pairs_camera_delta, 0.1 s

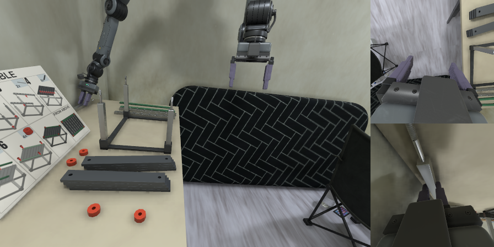R -601 -120 977, -29 95 -9, 95 30 9, 20. L 204 -127 542, -8 98 19, -95 -13 28, 94. Base. Camera 381, 12 -91 -40

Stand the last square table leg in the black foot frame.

R: position x=+4 y=-7 z=-4 rotation rx=-0.3 ry=+0.9 rz=+0.0 grip=-20 | L: position x=+0 y=+0 z=+0 | base forward=+0 left=+0 turn_left=+0.0
